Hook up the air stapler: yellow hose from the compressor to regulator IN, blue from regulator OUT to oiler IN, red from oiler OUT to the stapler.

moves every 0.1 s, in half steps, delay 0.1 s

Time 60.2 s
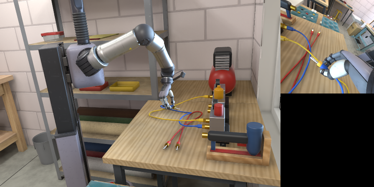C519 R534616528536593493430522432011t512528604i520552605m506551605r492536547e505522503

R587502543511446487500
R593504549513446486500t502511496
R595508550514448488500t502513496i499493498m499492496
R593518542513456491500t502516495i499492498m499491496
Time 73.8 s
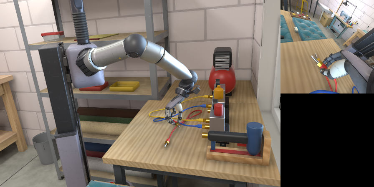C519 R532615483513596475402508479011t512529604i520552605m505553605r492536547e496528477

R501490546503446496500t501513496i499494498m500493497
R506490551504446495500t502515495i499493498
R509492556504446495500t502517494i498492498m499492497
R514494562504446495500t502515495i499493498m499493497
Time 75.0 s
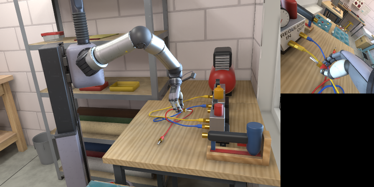C519 R545614516529596505452519414011t511529604i520552605m505553605r492536547e502523492

R570524574512462496500
R566536549508472498500t503513495i499494498m500493497
R561538523506484499500
R554532504t503515495i499493498m500492497
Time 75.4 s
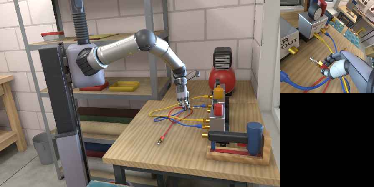C519 R554618525528595514467523408011t511529604i520552605m505553604r492536547e505527498

R538520496t503512496i499494498m500493497
hold
hold
Rm499493498
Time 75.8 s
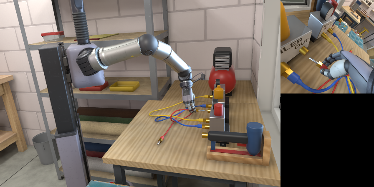C519 R560622524528595516469524408011t512529604i520551605m506553604r492536547e508532501

R499498503499500498500
hold
hold
R503500501498510492500
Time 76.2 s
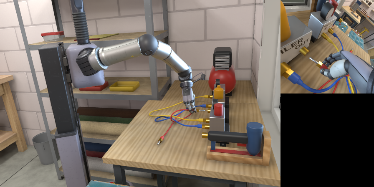C519 R560622524528595516469524408011t512529604i520551605m505553605r492536547e508532501

R506500499495518487500
R512500496495518487500
R516500496
R520500494498506496500
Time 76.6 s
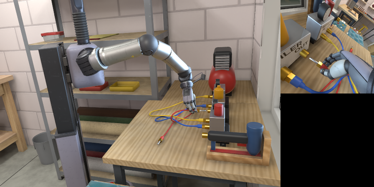C519 R562622524534593511464524410011t512529604i520551605m505553605r492536547e508533503

R520498494
R514498497
hold
hold
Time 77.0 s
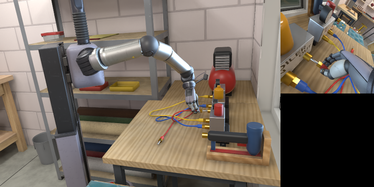C519 R565622523535593511463524410011t511529604i520551605m505553605r492536547e508534503

hold
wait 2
R508498498
R518498495t504518493i499492497m499490495
R528498493t504522491i498490496m499488494
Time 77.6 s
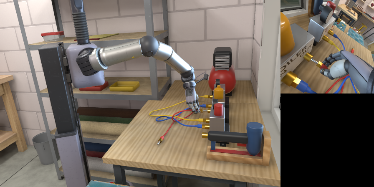C519 R565622523535593511463524410011t512529604i520551605m505553605r492536547e509535504

R531498491t505522491
R537500490t506525489i498488496m500487494
R539502489t507528487i499487495m500485493
R543500487t508531484i499485494m499484492
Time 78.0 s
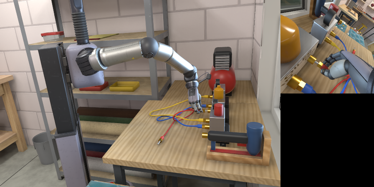C519 R568622522534593511463524410010t510529604i519551604m505552604r492536547e509536505

R546502485t508531484m499485493
R539504489
R528504493
R511504499
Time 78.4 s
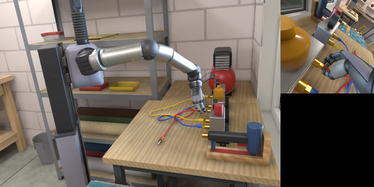C519 R572621520534593511462524411009t505530603i521550604m505552604r492536547e510539506

R499506503
R491506505
R488506506
R488504506
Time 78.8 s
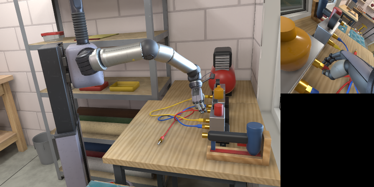C519 R572621520535593511462524411009t506530603i521550604m506552604r492536547e510538506

Rt509530484
hold
R493504504
hold
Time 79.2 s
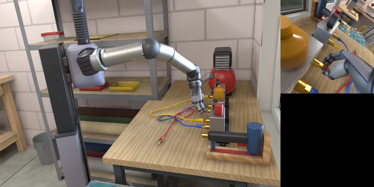C519 R572621521536593511463525411009t507530603i522551605m507553605r492536547e509537505

hold
Rt504516494i497493498m499492497
Rt500499500i500499500m500499500
Rt500499500i500501500m500501500
Rt500498500i501502500m500503500
Rt500497500i500503500m500504500
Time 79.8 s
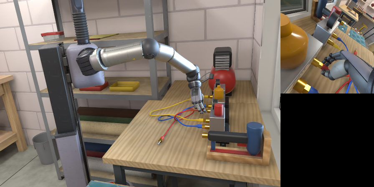C519 R571621521535593511463525410013t508528604i522553605m507554605r492536547e509537505

Rt501493500i500506500m500506500r500499502
Rt503493501i499506500m499503500r500499504
Rt504495501i498503500r500499506
hold
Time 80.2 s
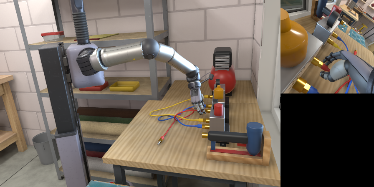C519 R571622521535593511463524410026t509521604i522559605m506559605r492535550e509537505

Rr500499504
R492484502t501500500
R482458505t501500500m499500500r500500502
R463440494498512501500
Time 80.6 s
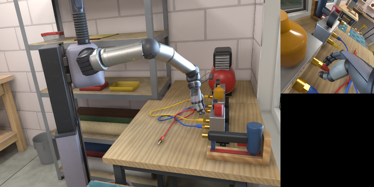C519 R571621521535593511463524410027t512520605i520559605m506559605r492534555e509537505

R441436476495530503500
R423450454491550505500
R412468437490566507500
R407482428489574510500
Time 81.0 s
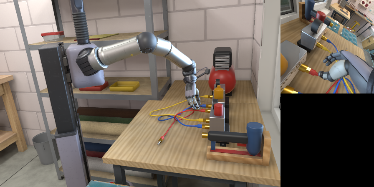C519 R562613517535594503449522417027t512520605i520559605m505559605r492534555e507530500

R406490427490578512500
R403492429489580514500
R404492435491580514500
R404494439492580515500
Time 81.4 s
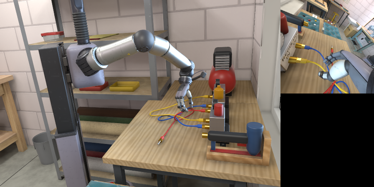C519 R546611504526595484416514447027t512520605i520559605m505559605r492534555e503527491

R405494443492580515500
R408494448495580516500
R410494452497580517500
R413494457499580516500
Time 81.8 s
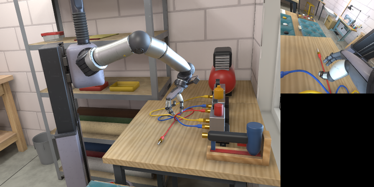C519 R533610496512596474402507480027t512520605i520559605m505559605r492534555e500527484

R416498460499580516500
R427512463501574515500
R442538471502562513500
R462548479503546510500
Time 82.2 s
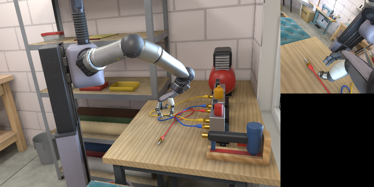C519 R519612489491596474403498525027t512520605i520559605m505559605r492534555e493529472

R480540488
hold
hold
R496500502500502500500
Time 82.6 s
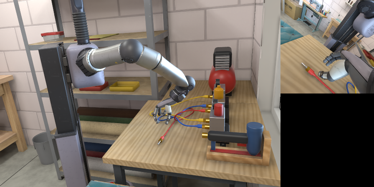C519 R517617488486596477407495536027t512520605i520559605m505559605r492534555e492533470

hold
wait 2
R497522495500504500500
R495544487502506499500
R494564480502510499500
